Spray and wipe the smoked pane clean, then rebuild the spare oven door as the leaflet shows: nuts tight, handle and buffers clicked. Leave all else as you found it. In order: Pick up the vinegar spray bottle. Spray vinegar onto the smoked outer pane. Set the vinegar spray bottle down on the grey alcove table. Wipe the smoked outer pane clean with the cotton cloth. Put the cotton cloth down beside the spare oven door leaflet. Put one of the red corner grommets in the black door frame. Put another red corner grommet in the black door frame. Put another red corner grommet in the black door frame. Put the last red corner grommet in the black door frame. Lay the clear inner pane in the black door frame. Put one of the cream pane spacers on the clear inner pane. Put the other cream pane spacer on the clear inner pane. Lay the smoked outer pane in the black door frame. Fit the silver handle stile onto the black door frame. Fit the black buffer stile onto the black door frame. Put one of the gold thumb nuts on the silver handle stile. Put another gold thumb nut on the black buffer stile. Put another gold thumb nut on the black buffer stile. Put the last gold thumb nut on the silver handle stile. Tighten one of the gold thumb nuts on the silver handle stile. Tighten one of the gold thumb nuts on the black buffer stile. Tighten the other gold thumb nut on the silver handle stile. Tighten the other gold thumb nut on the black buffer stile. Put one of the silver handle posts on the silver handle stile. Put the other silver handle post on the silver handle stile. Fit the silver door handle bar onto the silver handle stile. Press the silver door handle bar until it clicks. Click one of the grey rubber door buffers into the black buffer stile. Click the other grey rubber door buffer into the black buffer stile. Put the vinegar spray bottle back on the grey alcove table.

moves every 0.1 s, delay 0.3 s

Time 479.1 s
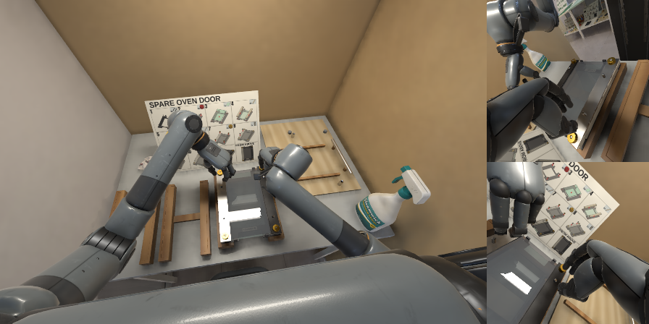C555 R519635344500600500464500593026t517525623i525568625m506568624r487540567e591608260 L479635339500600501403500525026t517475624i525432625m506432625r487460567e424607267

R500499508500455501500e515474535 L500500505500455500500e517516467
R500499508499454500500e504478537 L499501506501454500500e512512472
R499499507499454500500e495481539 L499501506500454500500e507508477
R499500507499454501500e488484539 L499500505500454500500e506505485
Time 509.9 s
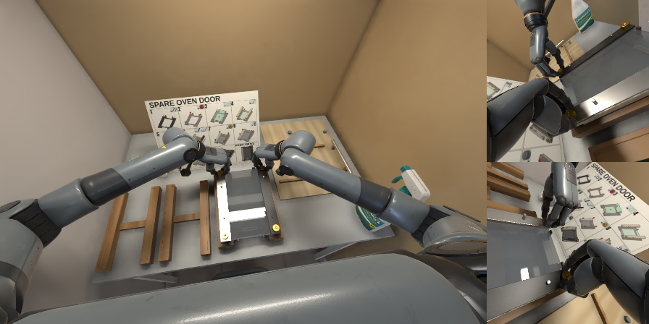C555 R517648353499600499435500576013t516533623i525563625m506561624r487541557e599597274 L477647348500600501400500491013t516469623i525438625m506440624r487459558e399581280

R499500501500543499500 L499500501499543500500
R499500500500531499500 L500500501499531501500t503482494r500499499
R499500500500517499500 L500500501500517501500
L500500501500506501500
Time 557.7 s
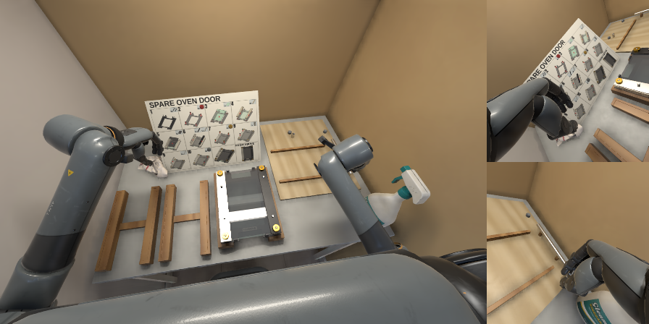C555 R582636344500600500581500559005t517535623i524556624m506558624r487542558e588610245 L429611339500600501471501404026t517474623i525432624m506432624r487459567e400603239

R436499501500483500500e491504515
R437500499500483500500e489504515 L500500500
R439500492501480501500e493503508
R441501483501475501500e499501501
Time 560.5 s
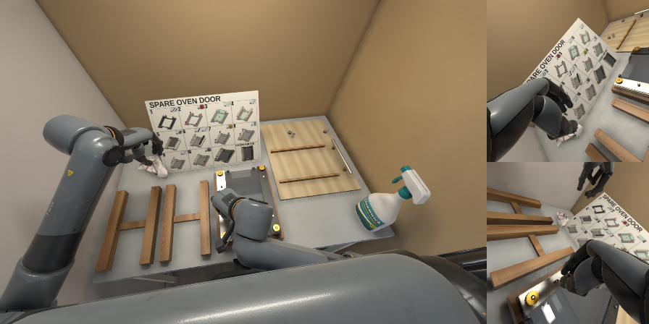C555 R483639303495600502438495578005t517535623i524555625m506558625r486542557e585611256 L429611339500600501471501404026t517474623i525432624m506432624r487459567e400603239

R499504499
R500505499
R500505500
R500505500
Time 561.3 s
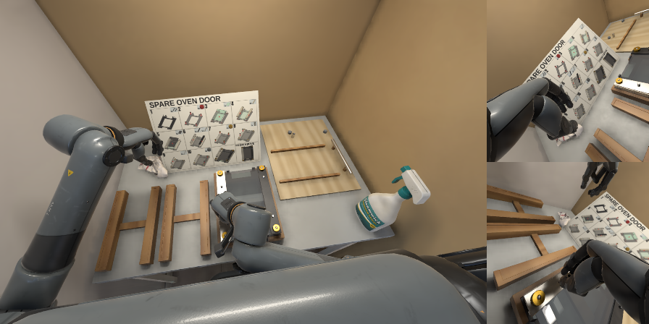C555 R483643303494600503438494578005t517535623i524555625m506558625r486542557e585611254 L429611339500600501471501404026t517474623i525432624m506432624r487459567e400603239

hold
R500506500
R500510500e502499502
R500508500
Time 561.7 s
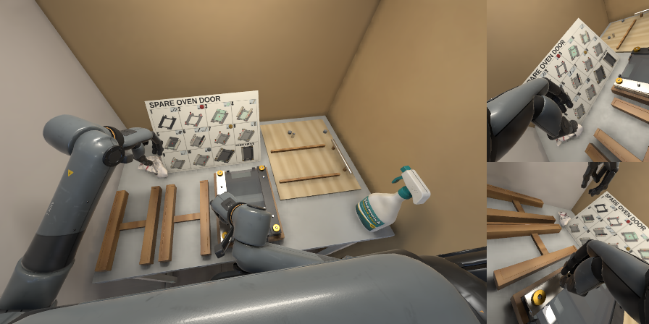C555 R483643302494600503438494578005t517535623i524555625m506558625r486542557e585611254 L429611339500600501471501404026t517474623i525432624m506432624r487459567e400603239

hold
hold
R500500500
hold
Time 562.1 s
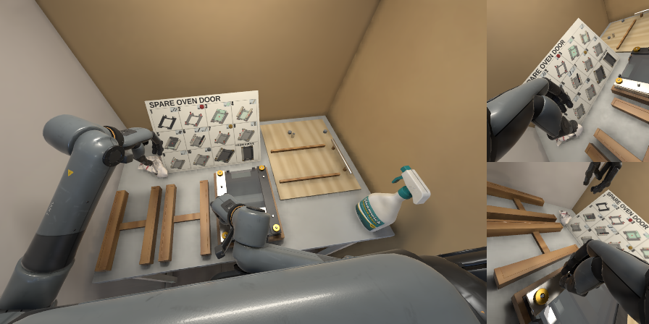C555 R482646302494600503438494578005t517535623i524555625m506558625r486542557e586611255 L429611339500600501471501404026t517474623i525432624m506432624r487459567e400603239

hold
hold
R500500500
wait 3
Rt501505498i500498499m500497498
Rt500501500i500499500m500499500
Rt500499500i500501500m500501500
Rt500499500i500501500m500502500
Rt500498500i500502500m500502500
Rt500498500i500503500m500503500
Rt500494500i501509500m500506500r500499502
Rm500506500r500499505
Rr500499505
Rt500499500r500499506
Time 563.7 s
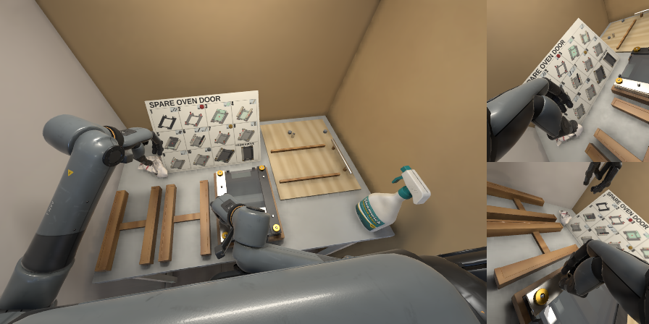C555 R482646302494600503438494578011t517532624i524558625m506561625r486542557e586611255 L429611339500600501471501404026t517474623i525432624m506432624r487459567e400603239

Ri500501500r500499505
hold
R500498500r500500502
R500489500
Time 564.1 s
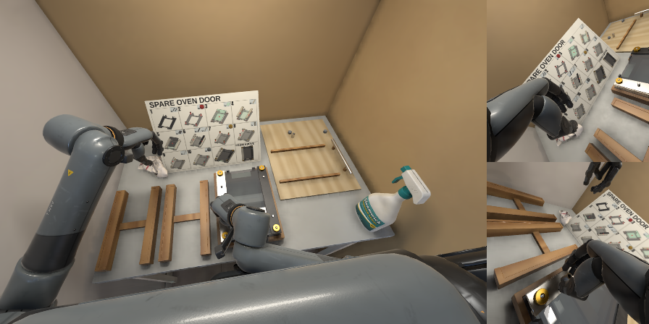C555 R482646302494600503438494578022t517527624i525566625m506566625r487541563e586611255 L429611339500600501471501404026t517474623i525432624m506432624r487459567e400603239

R503481503500502501500r500500501
R512480515499508501500
R522483527499515500500
R531489539499522500500
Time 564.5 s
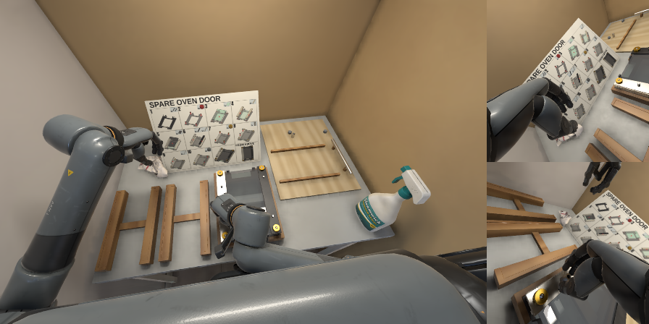C555 R482642303494600503439494579022t517528624i525566625m506566625r487540566e585611255 L429611339500600501471501404026t517474623i525432624m506432624r487459567e400603239

R537496546499527499500
R539500548499528499500e494503502
R540500549500528499500e492503506
R540499549500529499500e488504510
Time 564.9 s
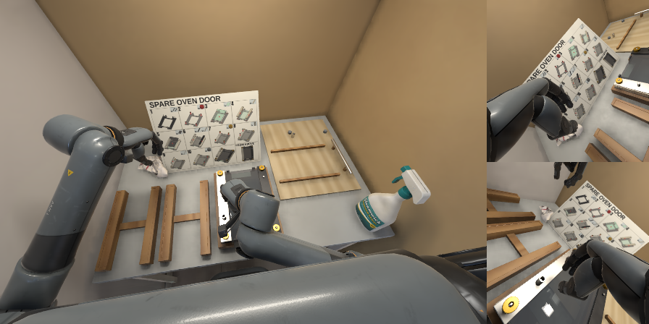C555 R493636316494600503461495592022t517528624i525566625m506566625r487540567e584612254 L429611339500600501471501404026t517474623i525432624m506432624r487459567e400603239

R540499549500529500500e485504514
R539499549500529500500e484503518
R539500548499528499500
R540499549499528499500
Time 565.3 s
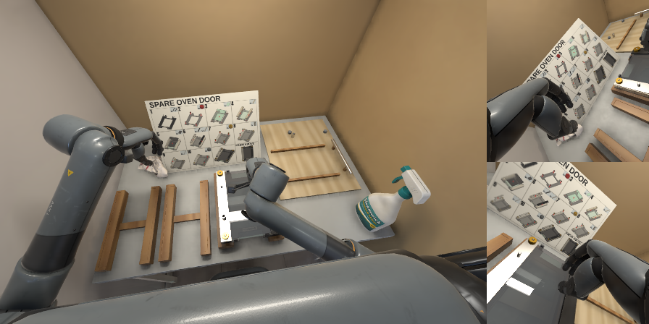C555 R511636338496600503503497600022t517528624i525566625m506566625r487540567e580613258 L429611339500600501471501404026t517474623i525432624m506432624r487459567e400603239

R539499549500528499500
R539499549500529499500
R540499549500529499500
R540499549500528499500e485485543
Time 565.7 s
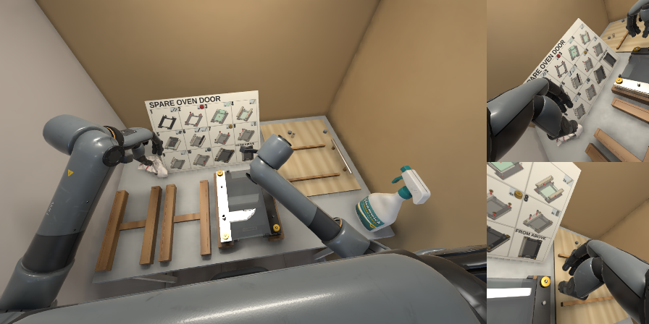C555 R528636359497600502544499590022t517528624i525566625m506566625r487540567e572613269 L429611339500600501471501404026t517474623i525432624m506432624r487459567e400603239

R539500549499528499500e486479545
R538503547499528500500e484475545
R533506543500526500500
R524508532501521499500
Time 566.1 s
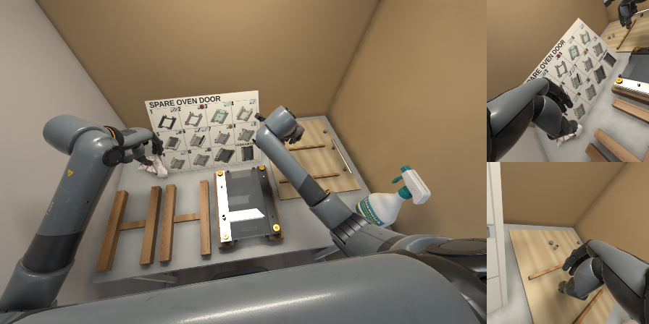C555 R545636381499600501578500563022t517528624i525566625m506566625r487540567e564607287 L429611339500600501471501404026t517474623i525432624m506432624r487459567e400603239

R516508520501514499500
R508505509501507499500
hold
hold
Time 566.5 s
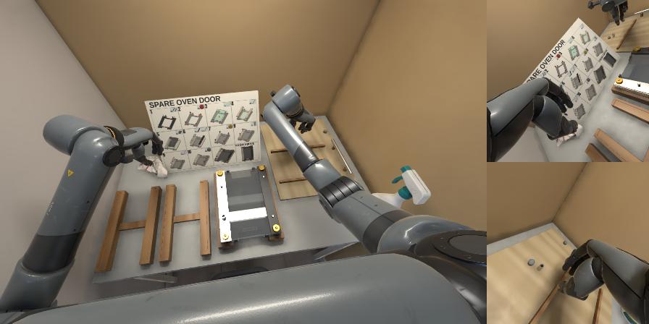C555 R558639397499600500595501532022t517528624i525566625m506566625r487540567e558597301 L429611339500600501471501404026t517474623i525432624m506432624r487459567e400603238

hold
hold
Le514510504
Le528518506
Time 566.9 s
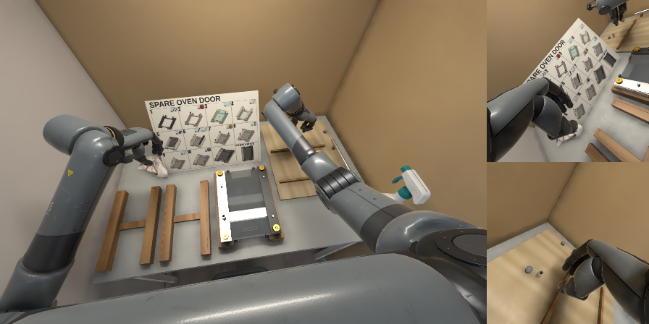C555 R559640398500600501596500528022t517528624i525566625m506566625r487540567e557596303 L429611339500600501471501404026t517474623i525432624m506432624r487459567e400603239

Le532518507
L500499500e532516508
Le533514509
R500500500 Le533512509
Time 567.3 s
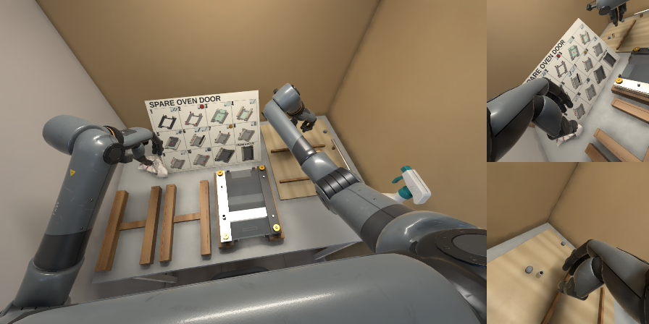C555 R559640398500600501596500529022t517528624i525566625m506566625r487540567e557596302 L429611339501600501471501404026t517474623i525432624m506432624r487459567e410609241

Le522507507
hold
hold
hold
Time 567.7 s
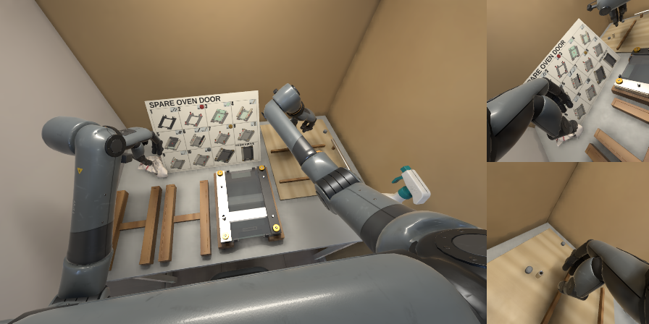C555 R559640398500600501596500529022t517528624i525566625m506566625r487540567e557596302 L429611339501600501471501404026t517474623i525432624m506432624r487459567e422614244

B502500500
B512500500
B524500500
L500502504 B530500500
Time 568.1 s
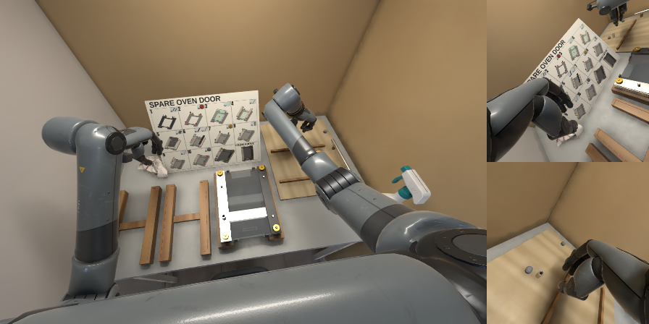C555 R559640398500600501596500529022t517528624i525566625m506566625r487540567e557596303 L429610339500600500471500404026t517474623i525432624m506432624r487459567e422614245

B524500500
hold
hold
hold
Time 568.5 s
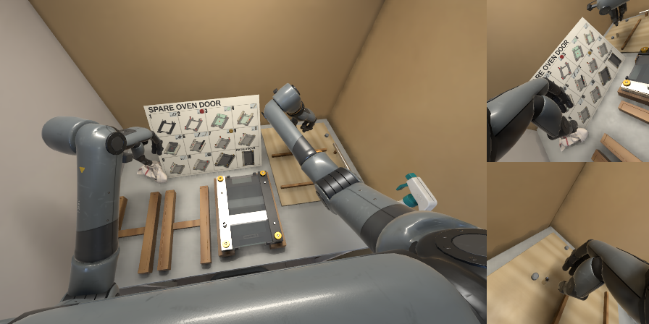C555 R559640398500600501596500529022t517528624i525566625m506566625r487540567e557596303 L429611338500600500471500404026t517474623i525432624m506432624r487459567e422614244

hold
hold
hold
hold
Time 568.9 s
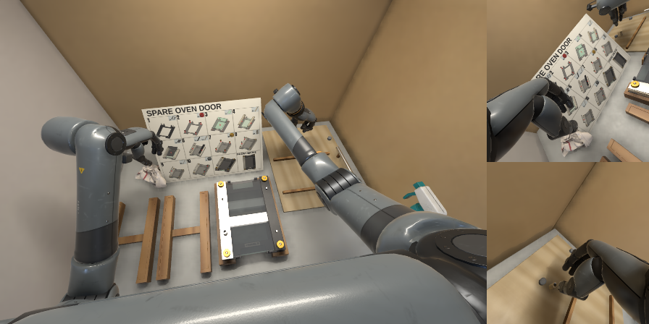C554 R559639399500600502596500528022t517528624i525566625m506566625r487540567e557596304 L429610339500600501471501404026t517474623i525432624m506432624r487459567e422614245

hold
hold
hold
R501510500
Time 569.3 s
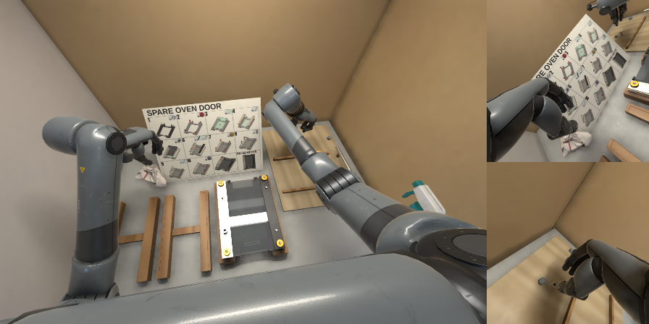C555 R559640398500600501596500529022t517528624i525566625m506566625r487540567e557596301 L429611338500600500471500404026t517474623i525432624m506432624r487459567e423614243

R501522500
R502530498499500500500
R502531497
R501526498
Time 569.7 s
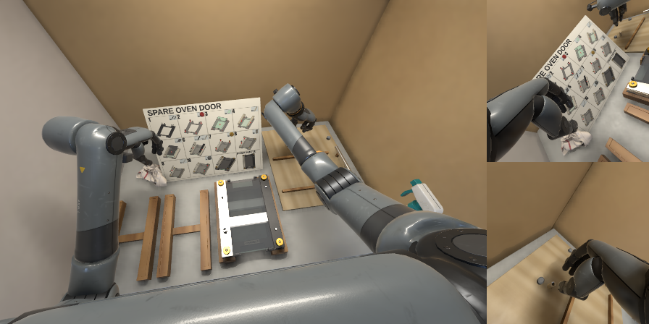C555 R559643398500600501596500529022t517528624i525566625m506566625r487540567e557597302 L429610339500600500471501404026t517474623i525432624m506432624r487459567e422614244

R500520500
R500514500
R500510500
R501505500
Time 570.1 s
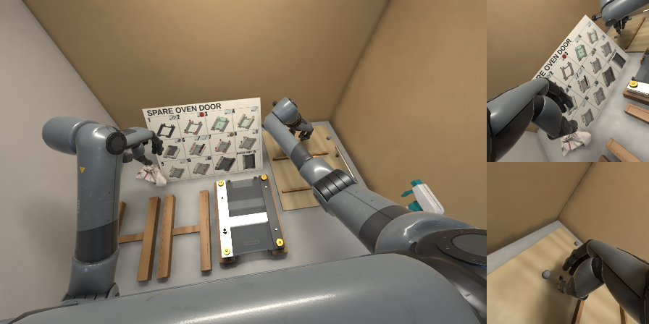C555 R560655398500600500596500529022t517528624i525566625m506566625r487540567e555597302 L429610339500600500471501404026t517474623i525432624m506432624r487459567e422614244

R500501500
hold
hold
R500500500
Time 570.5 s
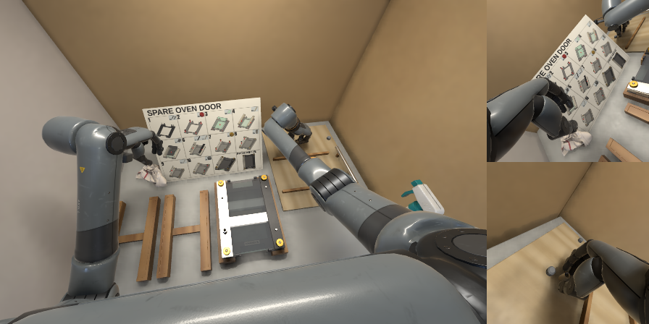C555 R560659397500600500596500529022t517528624i525566625m506566625r487540567e554597302 L429610339500600500471500404026t517474623i525432624m506432624r487459567e422614244

hold
Rt500503500i500497500m500497500
Rt500505500i500495500m500495500
Rt500505500m500495500
Rt500505500i500495500m500494500
Rt500504500i500495500m500494500
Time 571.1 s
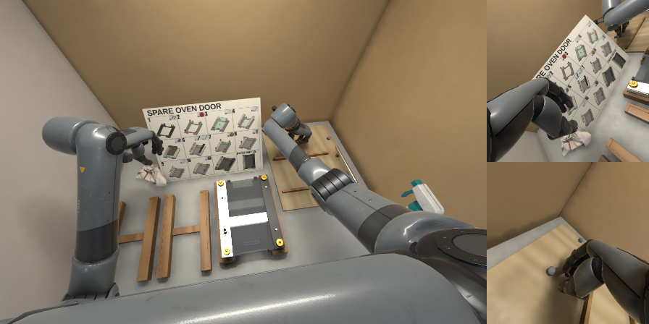C555 R560659397500600501596500529017t517530624i525564625m506564625r487540567e554597302 L429610339500600500471500404026t517474623i525432624m506432624r487459567e422614244

Rt500504500i500495500m500494500
Rt500499500i500499500m500494500
Rt500502499i500498499
Rt501506499i500496499m500499499r500500499
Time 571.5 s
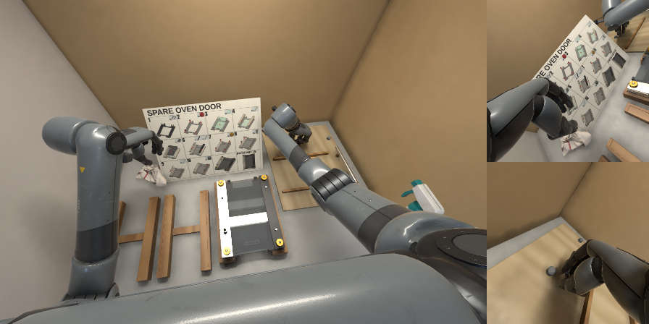C555 R560659397500600501596500529008t517534624i525559625m506557625r487540567e554597302 L429610339500600500471500404026t517474623i525432624m506432624r487459567e422614244

Rt501509498i500495499r500500497
Rt501508498
Ri500495498m500498499r500500497
Ri500494498r500500497
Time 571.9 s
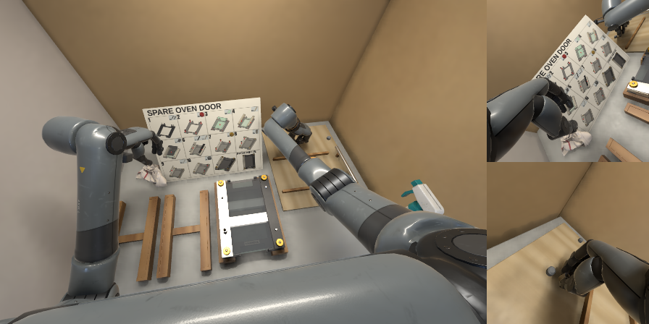C555 R560659397500600500596500529006t517534624i525559625m506555625r487540566e554597302 L429610339500600500471500404026t517474623i525432624m506432624r487459567e422614244

Rr500500497
hold
Rr500501498
hold
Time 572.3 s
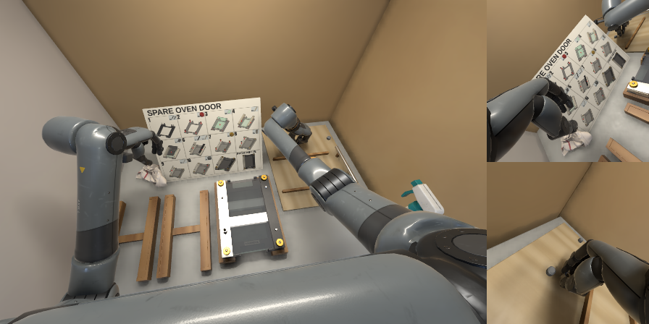C555 R560659397500600500596500529005t516535624i525559625m506555624r487540561e554597302 L429610339500600500471500404026t517474623i525432624m506432624r487459567e422614244

R500498500
R500489500
R500477500
R500461499
R498450496500498500500
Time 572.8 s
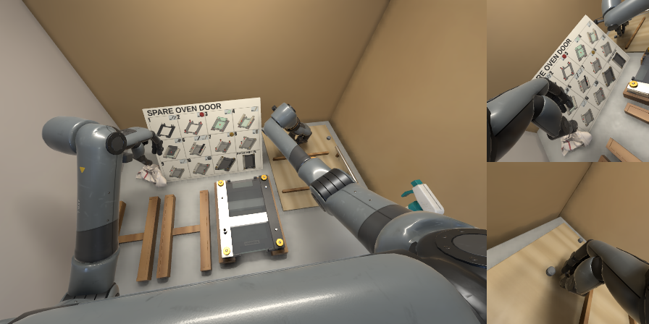C555 R560657397500600501596500529005t516535624i525559625m506555624r487541560e555597302 L429610339500600500471500404026t517474623i525432624m506432624r487459567e422614244

R488457485500491500500t502508498r500501499
R478472472499483499500i499494498r500501498e515520474
R469486460499476499500t502509498i499493498m500497499e518525463
R463495453500471499500r500501498e518525456
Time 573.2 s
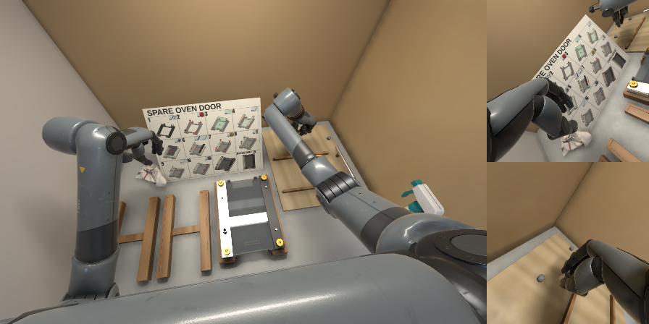C555 R558639395500600501594500534005t516535624i525559625m506555624r487542560e559600298 L429611339500600500471500404026t517474623i525432624m506432624r487459567e422614244

R459499449500469499500e517522455
R459500449499469499500m500498499e517516458
R460500450499470499500e518511462
R459500450500470499500
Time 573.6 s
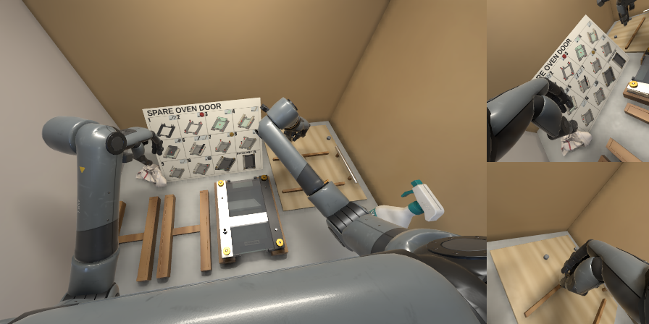C555 R543635375501600502573498569004t517535624i525559625m506554624r486543557e567610280 L429610339500600500471500404026t517474623i525432624m506432624r487459567e422614244

R457501452500472499500
R454502454499474499500
R450503458499478500500
R448505462500481500500e496503493
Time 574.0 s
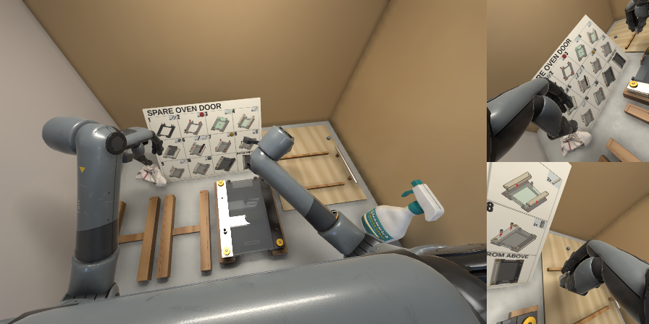C555 R525634354502600503536496593004t517535624i525559625m506554624r486543557e574614265 L429610339500600500471500404026t517474623i525432624m506432624r487459567e422614244

R446506464500483500500t501507498m500499499e492502498
R448506465500484500500t502508497e488503500
R453505468499485500500t502508498e487503500
R460504472499487500500e487503501
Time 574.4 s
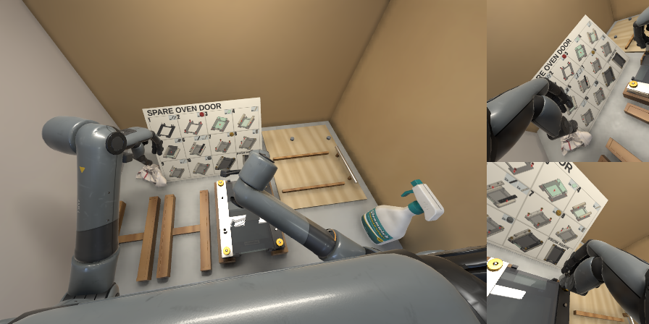C555 R503636336503600505507495600004t517535624i525559625m506554624r486543557e572615261 L429610339500600500471500404026t517474623i525432624m506432624r487459567e422614244

R469502479500491501500t502509498e490502501
R478502486500494501500
R489502492500496500500
hold
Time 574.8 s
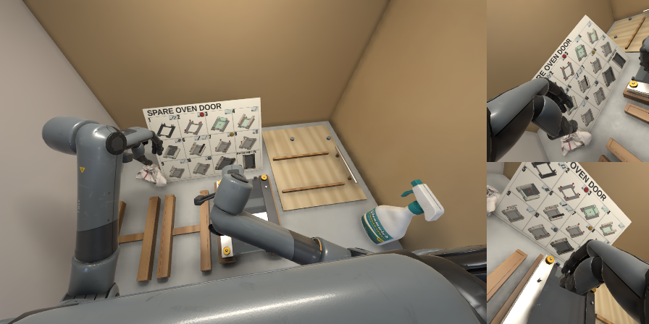C555 R486637324502600505488495599004t517535624i525559625m506554624r486543557e567616262 L429610339500600500471500404026t517474623i525432624m506432624r487459567e423614244

hold
R500499500499500501500
R500500500
R500500500
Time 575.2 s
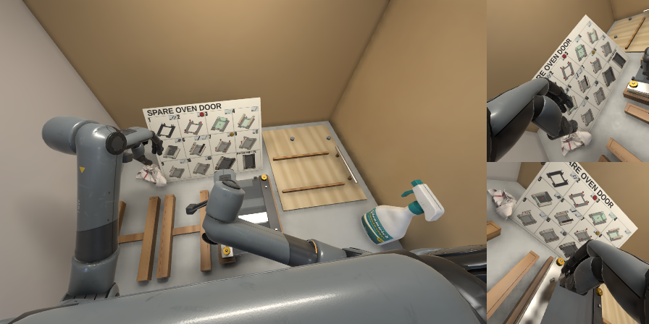C555 R483638322502600505485495599004t517536624i525559625m506554624r486543557e566616262 L429610339500600500471500404026t517474623i525432624m506432624r487459567e422614244

hold
R499501500499500502500
R497502499498500504500
R496503499497500505500
R496503499497500506500
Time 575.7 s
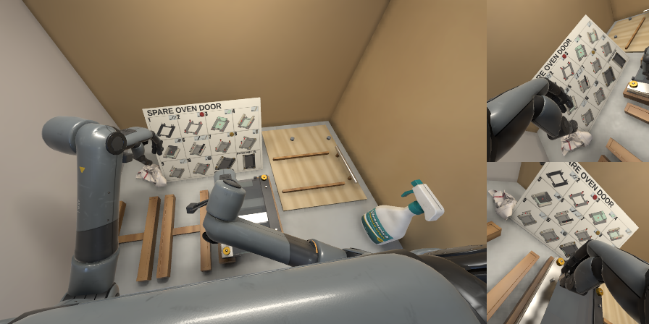C555 R483638322501600504485496599004t517536624i525559625m506554624r486543557e566616261 L429610339500600500471500404026t517474623i525432624m506432624r487459567e422614244

R498504499498500504500
R499505500499500502500
R499505500
R500505500
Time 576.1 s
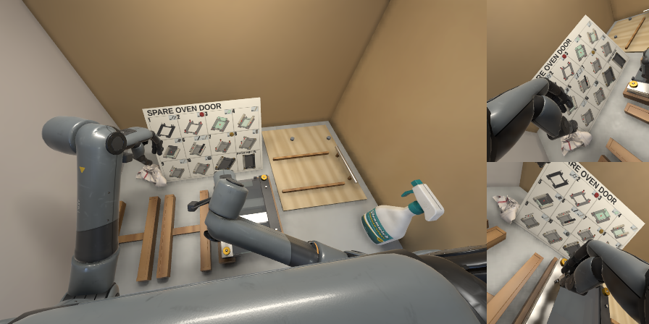C555 R481639321493600500485499599004t517536624i525559625m506554624r486543557e567617259 L429610339500600500471500404026t517474623i525432624m506432624r487459567e422614244

R500505500
R500505499
hold
R500501500
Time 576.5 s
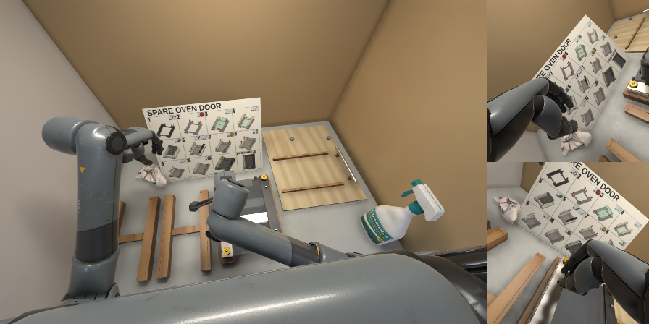C555 R480641322492600499485499599004t517536624i525559625m506554624r486543557e567617259 L429610339500600500471500404026t517474623i525432624m506432624r487459567e422614244

hold
hold
R500505500
R500510500
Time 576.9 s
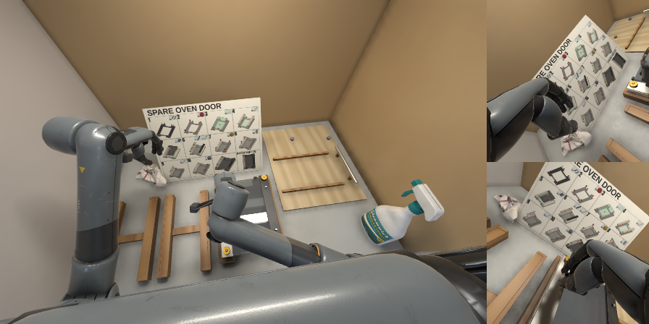C555 R480643321492600499485499599004t517536624i525559625m506554624r486543557e567617258 L429610339500600500471500404026t517474623i525432624m506432624r487459567e422614244

R501508500
hold
hold
Rt501507498i500494498m500499500
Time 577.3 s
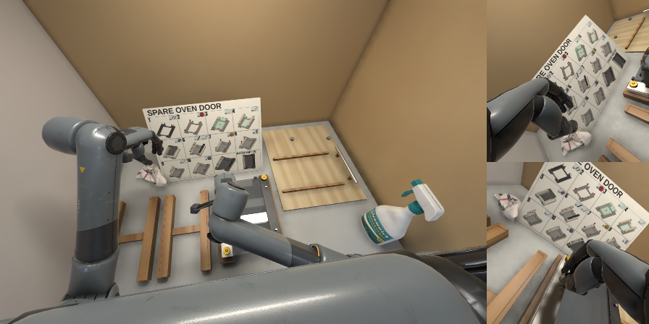C555 R480645321492600499485499599004t517535624i525559625m506554624r486543557e567617258 L429610339500600500471500404026t517474623i525432624m506432624r487459567e422614244

Rt500502499i500498499m500499500
Rt500499500i500501500m500501500
R500502500t500499500i500502500m500502500
Rt500498500i500502500m500503500
R500500500t500498500i500502500m500503500
Rt500495500i500505500m500506500r500499501
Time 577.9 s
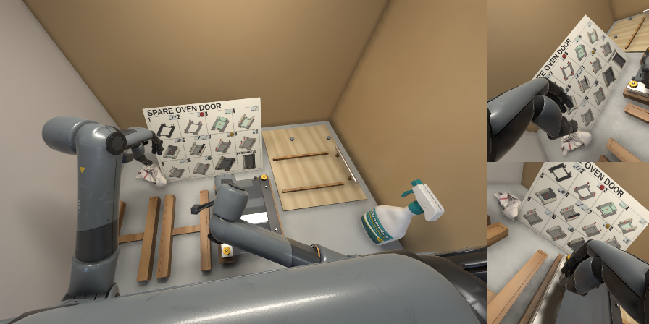C555 R480645321492600499485499599007t517534624i525560625m506555624r486543557e568617258 L429610339500600500471500404026t517474623i525432624m506432624r487459567e422614244

Rt500494499i501506499m500509500r500499505
Rr500497507
Rt500498500i500502500r500498507
Rr500499505
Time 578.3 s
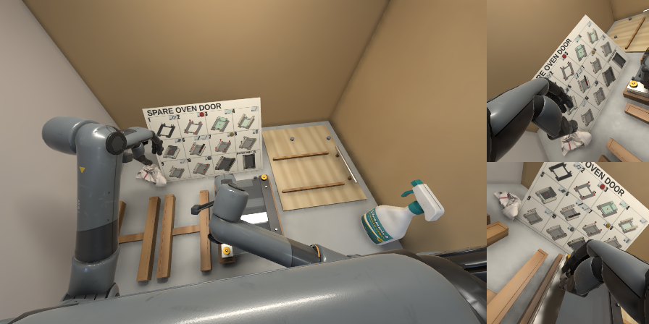C555 R480646321492600499485499599014t516531624i525564625m506560624r486542558e568617258 L429610339500600500471500404026t517474623i525432624m506432624r487459567e422614244

hold
R500498500
R500491500
R500483500
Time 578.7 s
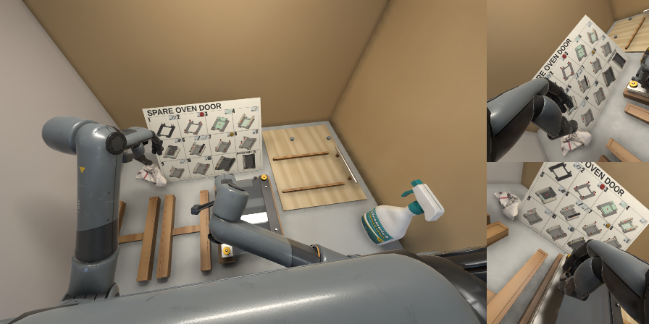C555 R480646321492600499485499599022t516527624i525567625m506566624r487540566e568617258 L429610339500600500471500404026t517474623i525432624m506432624r487459567e422614244

R500480500
R500481500e497499507
R500489500
R500497500
